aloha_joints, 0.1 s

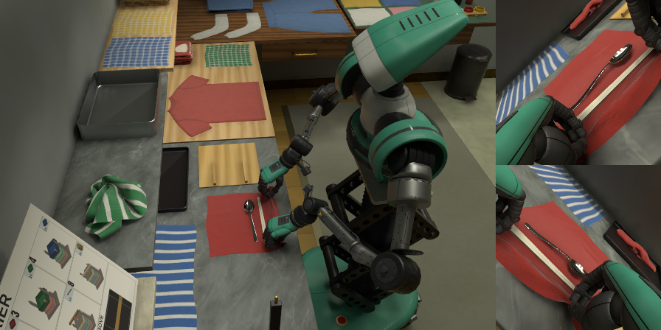R joints 21 42 -58 130 4 -78 57, 368 -69 39, 1 -1 -100, 98 21 1, 0, tips 16 43 122, 20 56 124, 4 55 124, -13 53 122, -27 55 109. L joints 27 57 -67 130 5 -65 69, 369 122 13, 3 -2 -100, -99 17 -3, 0, tips 16 -42 122, 21 -56 124, 5 -59 124, -12 -56 122, -28 -58 109. Torso joints 288. Base. Camera 538 1084 1210, -6 -75 -66, -100 8 0
[0.468, 0.990, -1.166, 2.266, 0.083, -1.140, 1.203, 0.00, 0.016, -0.042, 0.122, 0.021, -0.056, 0.124, 0.005, -0.059, 0.124, -0.012, -0.056, 0.122, -0.028, -0.058, 0.109, 0.372, 0.741, -1.020, 2.271, 0.070, -1.355, 0.992, 0.00, 0.016, 0.043, 0.122, 0.020, 0.056, 0.124, 0.004, 0.055, 0.124, -0.013, 0.053, 0.122, -0.027, 0.055, 0.109, 0.288, 0.000, 0.000, 0.000]

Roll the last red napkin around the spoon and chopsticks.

[0.467, 0.987, -1.170, 2.257, 0.085, -1.137, 1.200, 0.00, 0.017, -0.048, 0.120, 0.021, -0.052, 0.122, 0.004, -0.058, 0.124, -0.012, -0.056, 0.122, -0.028, -0.057, 0.109, 0.373, 0.740, -1.020, 2.270, 0.071, -1.355, 0.991, 0.00, 0.017, 0.049, 0.120, 0.021, 0.051, 0.123, 0.005, 0.055, 0.123, -0.013, 0.053, 0.122, -0.027, 0.055, 0.109, 0.288, 0.000, 0.000, 0.000]
